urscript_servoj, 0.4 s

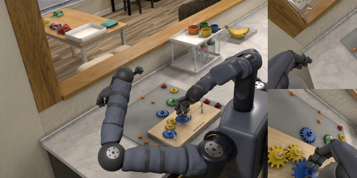R joints 83 54 -90 139 -132 103 -75, 425 -209 80, 0 -4 -100, 91 -41 1, 13, tips 14 31 124, 24 59 125, 6 59 126, -10 43 56, -22 42 51. L joints 103 43 -68 104 77 -95 51, 540 159 320, 0 0 -100, -99 13 0, 96, tips 15 12 123, 21 -106 124, 4 -106 125, -13 -107 122, -28 -104 102. Torso joints 721. Base. Camera -274 998 1109, 55 -66 -52, -80 -59 -10
servoj([1.4562, 0.9392, -1.5630, 2.4296, -2.2989, 1.8038, -1.3116]) # right
rq_move(221) # right
set_thumb([0.014, 0.031, 0.124]) # right
set_index([0.024, 0.059, 0.125]) # right
set_middle([0.006, 0.059, 0.126]) # right
set_ring([-0.010, 0.043, 0.056]) # right
set_little([-0.022, 0.042, 0.051]) # right
servoj([1.8023, 0.7421, -1.1837, 1.8131, 1.3441, -1.6642, 0.8892]) # left
rq_move(0) # left
set_thumb([0.015, 0.012, 0.123]) # left
set_index([0.021, -0.106, 0.124]) # left
set_middle([0.004, -0.106, 0.125]) # left
set_ring([-0.013, -0.107, 0.122]) # left
set_little([-0.028, -0.104, 0.102]) # left
set_torso([0.721])
set_base([0.000, 0.000, 0.0000])

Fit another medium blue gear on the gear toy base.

servoj([1.4162, 0.9390, -1.5965, 2.4201, -2.3613, 1.7777, -1.2995]) # right
rq_move(255) # right
set_thumb([0.013, 0.041, 0.121]) # right
set_index([0.023, 0.054, 0.123]) # right
set_middle([0.006, 0.053, 0.123]) # right
set_little([-0.021, 0.041, 0.051]) # right
servoj([1.8025, 0.7411, -1.1839, 1.8128, 1.3439, -1.6645, 0.8898]) # left
set_base([0.000, 0.000, -0.0003])
